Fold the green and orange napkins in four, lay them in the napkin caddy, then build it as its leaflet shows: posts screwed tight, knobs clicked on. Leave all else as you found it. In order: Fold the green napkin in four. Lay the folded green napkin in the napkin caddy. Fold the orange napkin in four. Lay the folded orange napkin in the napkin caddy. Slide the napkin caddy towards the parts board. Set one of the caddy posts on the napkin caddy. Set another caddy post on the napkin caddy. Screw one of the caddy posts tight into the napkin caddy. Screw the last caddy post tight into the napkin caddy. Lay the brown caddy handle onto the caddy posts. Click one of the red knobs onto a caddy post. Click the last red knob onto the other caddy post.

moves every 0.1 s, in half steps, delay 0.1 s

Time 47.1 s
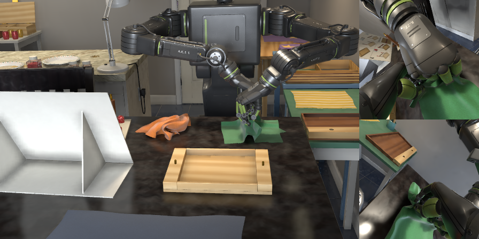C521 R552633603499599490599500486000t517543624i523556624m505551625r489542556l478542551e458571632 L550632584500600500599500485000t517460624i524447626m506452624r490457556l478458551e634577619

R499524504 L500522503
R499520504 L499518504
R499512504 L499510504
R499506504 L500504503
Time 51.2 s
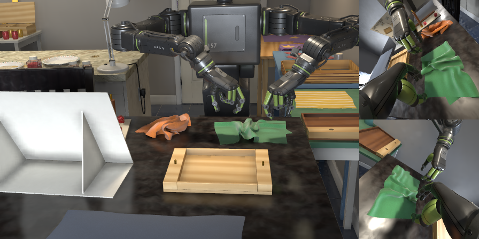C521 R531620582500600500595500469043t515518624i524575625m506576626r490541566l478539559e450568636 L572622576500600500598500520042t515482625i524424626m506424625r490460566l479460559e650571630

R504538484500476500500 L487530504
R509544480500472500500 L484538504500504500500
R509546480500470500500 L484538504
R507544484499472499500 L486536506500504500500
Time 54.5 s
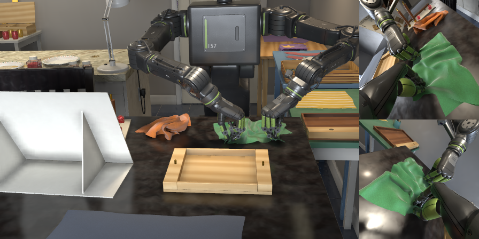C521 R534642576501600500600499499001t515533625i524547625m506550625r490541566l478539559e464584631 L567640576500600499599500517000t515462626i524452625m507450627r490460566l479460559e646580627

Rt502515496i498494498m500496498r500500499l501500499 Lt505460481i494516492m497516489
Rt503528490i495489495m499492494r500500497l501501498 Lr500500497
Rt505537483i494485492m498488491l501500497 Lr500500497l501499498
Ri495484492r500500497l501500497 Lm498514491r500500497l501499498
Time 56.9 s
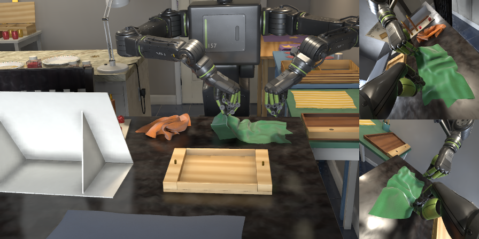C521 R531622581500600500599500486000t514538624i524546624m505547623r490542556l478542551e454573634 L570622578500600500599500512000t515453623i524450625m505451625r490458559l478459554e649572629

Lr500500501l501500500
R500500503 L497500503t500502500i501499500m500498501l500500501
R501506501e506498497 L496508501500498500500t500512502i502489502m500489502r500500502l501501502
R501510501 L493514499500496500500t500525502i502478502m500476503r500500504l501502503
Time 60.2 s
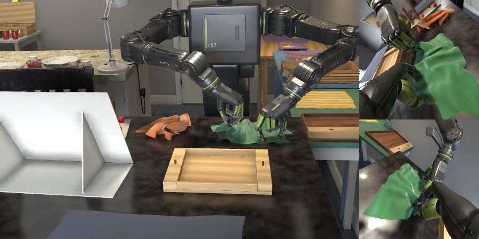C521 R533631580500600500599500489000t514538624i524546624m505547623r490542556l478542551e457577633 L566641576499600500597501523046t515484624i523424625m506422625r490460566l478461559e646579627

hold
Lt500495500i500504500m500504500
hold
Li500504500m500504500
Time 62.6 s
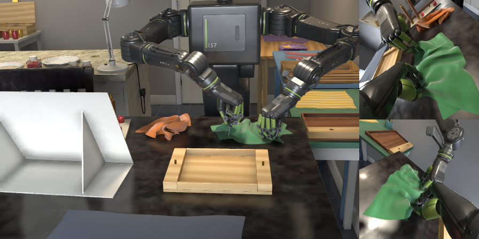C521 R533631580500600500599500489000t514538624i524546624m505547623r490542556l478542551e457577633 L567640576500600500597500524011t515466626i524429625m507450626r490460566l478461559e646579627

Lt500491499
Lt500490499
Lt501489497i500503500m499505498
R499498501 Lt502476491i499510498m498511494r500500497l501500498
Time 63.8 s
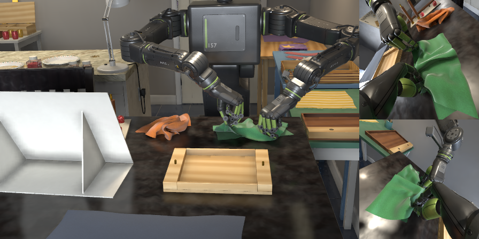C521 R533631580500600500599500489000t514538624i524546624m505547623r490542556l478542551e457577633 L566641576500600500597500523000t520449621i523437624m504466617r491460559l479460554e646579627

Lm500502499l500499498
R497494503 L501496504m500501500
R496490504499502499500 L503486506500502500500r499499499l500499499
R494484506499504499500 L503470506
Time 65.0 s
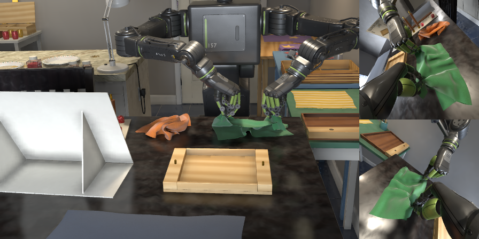C521 R531623581500600500598500483000t514538624i524546624m505547623r490542556l478542551e453573634 L570624578500600500598500517000t519447620i523436624m504467617r490457556l478458551e649573629

R497494503
L497496503
Le499494499
hold
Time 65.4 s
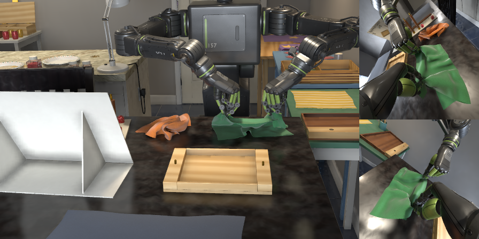C521 R531622581500600500598500482000t514538624i524546624m505547623r490542556l478542551e453572635 L570622578500600500599500517000t519447620i523436624m504467617r490457556l478458551e650573630

hold
hold
L500498503
hold
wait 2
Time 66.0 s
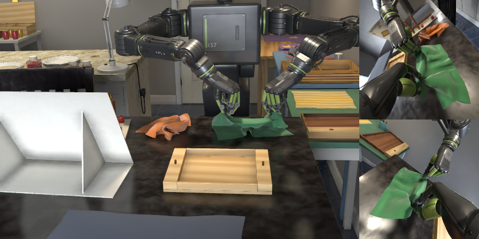C521 R531623581500600500598500482000t514538624i524546624m505547623r490542556l478542551e453572635 L570622578500600500599500517000t519447620i523436624m504467617r490457556l478458551e650572630

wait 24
R497480503500502500500 L499478499500498500500
R494458500500506500500 L499456496
R493440499500508500500e496464501 L499436493500496500500e497490494
R492432500500508500500e497458503 L500424492500494500500e493468496
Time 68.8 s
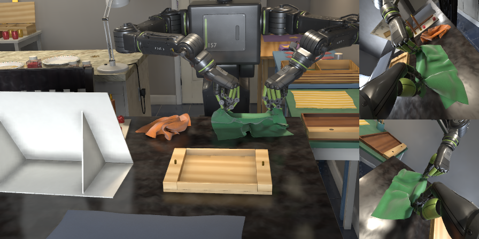C521 R530617581500600500598500479000t514538624i524546624m505547623r490542556l478542551e452570635 L570617577500600500598500518000t519447620i523436624m504467617r490457556l478458551e650570629

R490424499500510500500 L501418490
R490422499500510500500 L501418490500496500500
R490424496500508500500 L499420487500494500500
R492426491500508500500 L499422484
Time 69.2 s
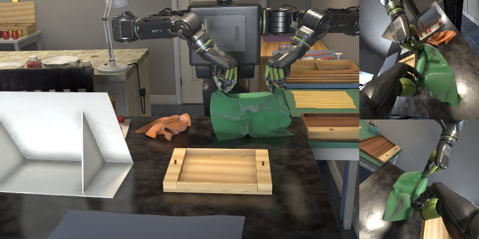C521 R528599579500600500596500472000t514538624i524546624m505547623r490542556l478542551e451559636 L571598574500600500598500522000t519447620i523436624m504467617r490457556l478458551e648562628

R490428484497506500500e513464499 L497424480497498500500
R490428479496504501500e518462499 L494428475494498500500
R489430472493502501500e525466494 L494428469493498501500
R487432467493500501500e533470493 L493430465492498500500
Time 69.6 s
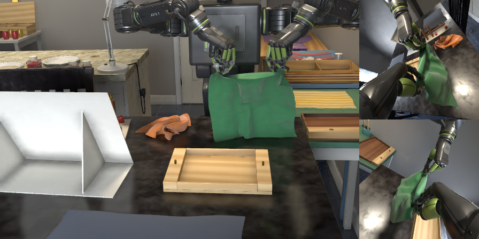C521 R527586575500600498595500469000t514538624i524546624m505547623r490542556l478542551e454553636 L570584569499600498597501523000t519447620i523436624m504467617r490457556l478458551e644557626

R487430465493500501500 L492428463492500500500
R487432465493500501500 L490432465493500499500
R487436462492500500500 L492434463492500500500e455464483
R487444459490500501500 L492442460490500501500e453466484
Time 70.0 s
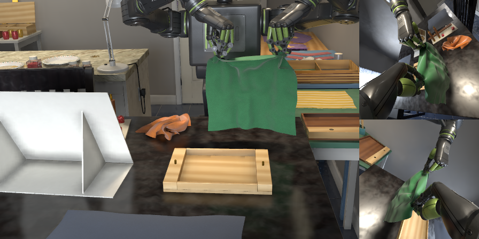C521 R524570565499600492595498469000t514538624i524546624m505547623r490542556l478542551e463545634 L569568559499600492597503523000t518446619i523435624m504467617r490457556l478458551e634549622

R489460452489500503500 L490460450487500501500t501482489e452478483
R490482448486500503500 L490482448486500500500i499513496
R492502458487502501500 L492502458487500501500
R494522480490502501500 L494522480490500501500
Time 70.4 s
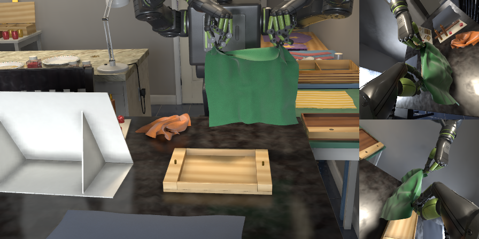C521 R522565554498599484595497469000t514538624i524546624m505547623r490542556l478542551e473543632 L567563548498599483597506523000t518444619i524435625m504467617r490457556l478458551e626546618

R500536514496500501500 L500536514497500500500
R503544545503500500500 L504544544503500500500t501485491
R504548561506500497500 L507548558506500500500
R505550562506500497500e446522514 L507548561507500499500e549524521
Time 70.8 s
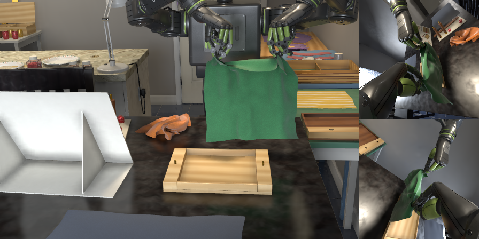C521 R523575561498599484595497469000t514538624i524546624m505547623r490542556l478542551e461548634 L568573555498599484597506523000t518443618i524435625m504467617r490457556l478458551e635552621

R505550559507500499500e456518515 L505550559508500500500e544520521
R505548559510500499500e462522513 L505550559508500500500
R507548561510500499500e466522511 L507548561510500499500
R507548561510500499500e467520513 L507546561510500499500
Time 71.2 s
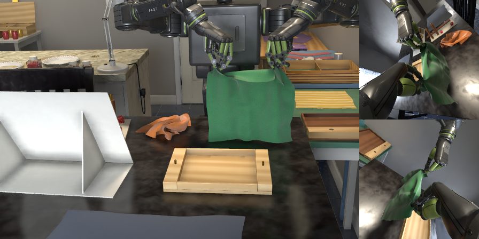C521 R525584572498599489595498469000t514538624i524546624m505547623r490542556l478542551e454551636 L569582566499599488597504523000t518443618i524434625m504467617r490457556l478458551e643555625

R507548561510500499500e470522513 L508548562510500499500
R507546564510500499500e473518513 L508548562510500499500
R507546564510500499500e477516511 L508548562510500499500
R507546561508500497500e476518513 L507544561508500500500
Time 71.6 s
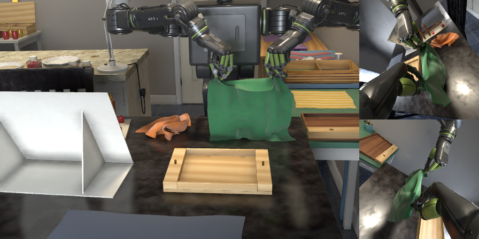C521 R527596587499600497595500468000t514538624i524546624m505547623r490542556l478542551e445555640 L572595581500600496597501524000t518443618i524435625m504467617r490457556l478458551e652561632

R507546564506500497500 L507544564506500500500
R507542566504500499500 L508544565504500499500
R507542566 L510542566
R508542568 L508540568
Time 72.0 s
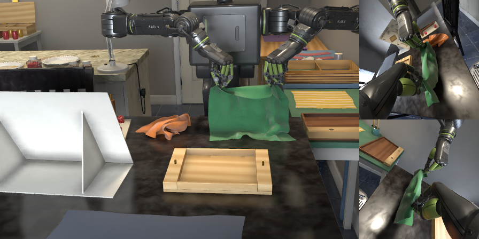C521 R529606600500600500595500468000t514538624i524546624m505547623r490542556l478542551e440559643 L574605594501600499597499524000t518443618i524435625m504467617r490457556l478458551e659565639

R508540568e486504511 L508540568
R507538566 L508540565
R506532557 L506532557501502501500
R504526544 L504524544
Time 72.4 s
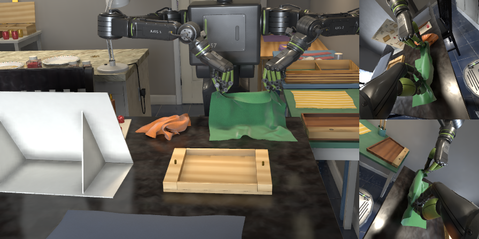C521 R531615614500600500595500468000t514538624i524546624m505547623r490542556l478542551e437560646 L576613608500600500597500524000t518443618i524435625m504467617r490457556l478458551e665568647

R501514524 L501512524
L500504508
hold
hold
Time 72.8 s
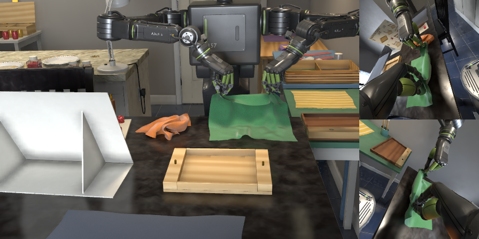C521 R531617617500600500595500468000t514538624i524546624m505547623r490542556l478542551e436561646 L576615610500600500597500523000t518443618i524435625m504467617r490457556l478458551e666568649

hold
R500512500 L497512500
R497528494 L497528494
R494534480 L497534480
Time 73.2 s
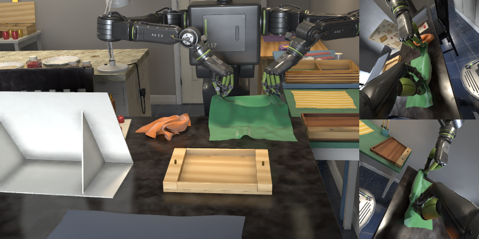C521 R531620616500600500595500468000t514538624i524546624m505547623r490542556l478542551e437563645 L576618610500600500597500523000t518443618i524435625m504467617r490457556l478458551e666569649

R493530465 L494532463
R492524452 L492524452
R489518446 L490516448e479500467
R489512446499498499500 L492512449
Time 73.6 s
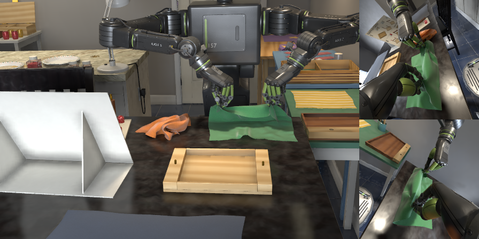C521 R530626607500600501595500468000t514538624i524546624m505547623r490542556l478542551e438566644 L575624601500600501597500523000t518443618i524435625m504467617r490457556l478458551e663571645

R492512449499496499500 L493512453
R493512453500494500500e518510484 L493512456
R492512455499494501500 L493512456
R492512455497494500500 L493514459
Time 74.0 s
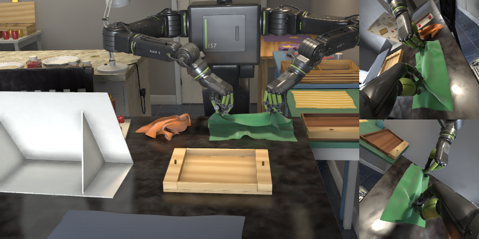C521 R528629595500600500596500472000t514538624i524546624m505547623r490542556l478542551e443570641 L573627589500600501597500523000t518443618i524435625m504467617r490457556l478458551e657573637

R492512458499492499500 L493512462
R492510463500494500500 L494510469
R494508472500496500500 L496506476499498499500
R497502486 L497502489
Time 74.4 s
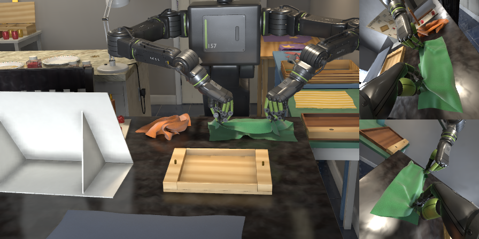C521 R527632586500600501597500477000t514538624i524546624m505547623r490542556l478542551e446574638 L572630581500600501597500523000t518443618i524435625m504467617r490457556l478458551e653574633

hold
L500498503
hold
L499498501
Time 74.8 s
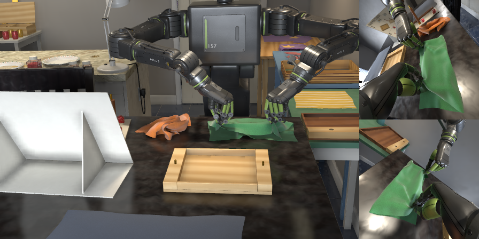C521 R527632586500600500597500477000t514538624i524546624m505547623r490542556l478542551e447574638 L572630581500600500597500524000t518443618i524435625m504467617r490457556l478458551e653574633

hold
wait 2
R501484516 L500482514
R503470528 L501468527
R504454541 L503454540
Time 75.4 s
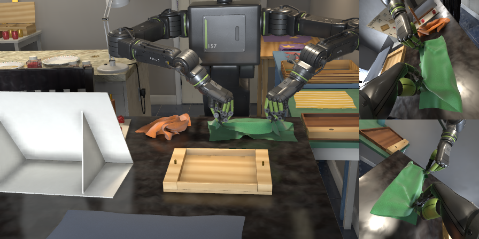C521 R527630587500600500597500477000t514538624i524546624m505547623r490542556l478542551e446574638 L573628582500600500597500524000t518443618i524435625m504467617r490457556l478458551e653574633

R504448550e483464511 L504448550e521476521
R507450555 L506448554e524476524
R507456558 L506454557e523482528
R507464564 L505462562e525490531
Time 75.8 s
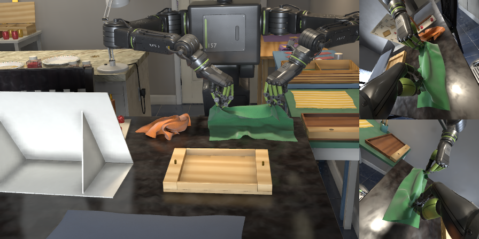C521 R529619599500600500597500477000t514538624i524546624m505547623r490542556l478542551e441565642 L574617594500600499597500524000t518443618i524435625m504467617r490457556l478458551e660568640

R507470566 L507470564e525490534
R508480568 L507478564
R507492564 L507490561
R504514550 L504514547
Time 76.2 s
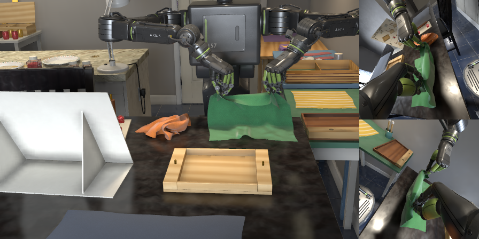C521 R531615613500600500597500477000t514538624i524546624m505547623r490542556l478542551e437561645 L576613608501600499597500524000t518443618i524435625m504467617r490457556l478458551e665567648

R503538531 L501538530501502501500
R499546501 L500546503
R494540472 L497542477
R492532449 L493534459
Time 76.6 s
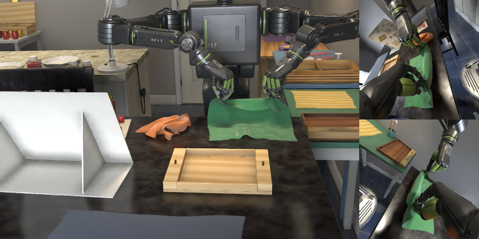C521 R531622615500600500597500477000t514538624i524546624m505547623r490542556l478542551e437564645 L576621610500600500597500523000t518443618i524435625m504467617r490457556l478458551e666569649

R490528439e518520484 L492528449
R489526438e518516484 L492526443
R489526438 L490526442
R489526438 L492526443
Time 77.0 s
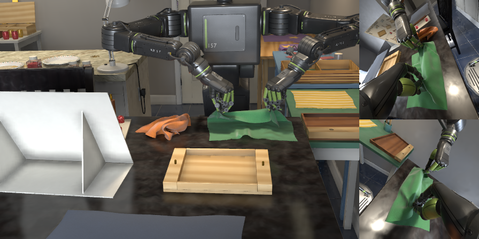C521 R529629602500600501597500477000t514538624i524546624m505547623r490542556l478542551e440569642 L575628598500600501597500523000t518443618i524435625m504467617r490457556l478458551e662572643

R489526441 L492526443e470506465
R490530450 L493530453499500499500
R492528463 L493528467
R494526480 L497526483
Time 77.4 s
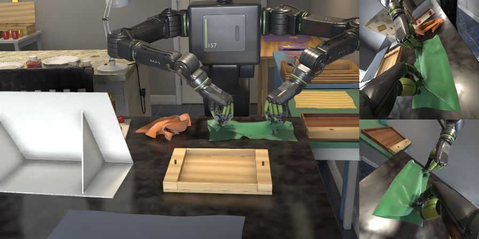C521 R527636589500600501597500477000t514538624i524546624m505547623r490542556l478542551e445575639 L573634586500600501597500523000t518443618i524434625m504467617r490457556l478458551e656574636

R497518492 L499518493
R499510499 L499508501
hold
L499498501
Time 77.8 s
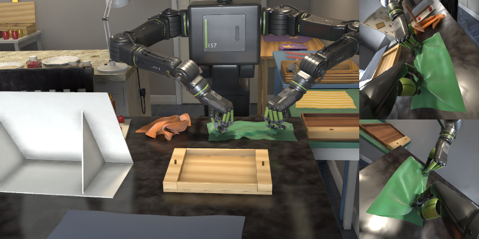C521 R527640587500600500597500477000t514538624i524546624m505547623r490542556l478542551e447578638 L573638584500600500597500523000t518443618i524434625m504467617r490457556l478458551e654576634

hold
hold
R499484507486502503500 L500484506484496501500
R499468513470506504500 L501468510472492506500
